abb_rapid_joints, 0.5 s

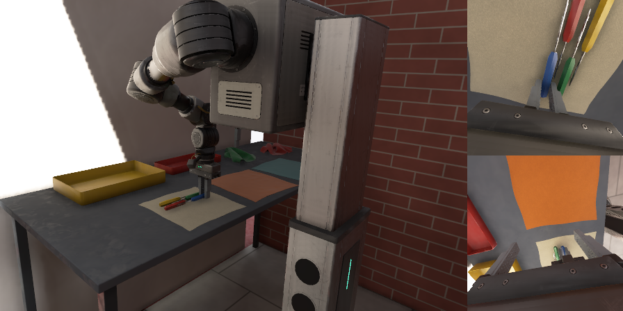R joints 100 32 -117 123 -67 -4 89, 429 -222 182, 0 0 -100, -100 0 0, 110. L joints 75 -14 -118 82 -64 -11 98, 382 -69 19, -1 -1 -100, 100 0 -1, 16. Torso joints 806. Base. Camera -392 718 448, 62 -75 -25, -76 -64 4
T_ROB_R: MoveAbsJ [100.4,31.7,-116.8,123.3,-67.3,-4.2,88.8], vmax, fine, tool0;
T_ROB_R: g_MoveTo 110.0;
T_ROB_L: MoveAbsJ [75.3,-14.3,-117.8,82.5,-64.0,-10.8,97.7], vmax, fine, tool0;
T_ROB_L: g_MoveTo 15.8;
Set_torso [805.6];
Set_base [0.0,0.0,0.0];

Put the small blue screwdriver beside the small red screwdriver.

T_ROB_L: MoveAbsJ [75.0,-14.3,-117.9,82.2,-63.9,-11.0,97.6], vmax, fine, tool0;
T_ROB_L: g_MoveTo 30.8;
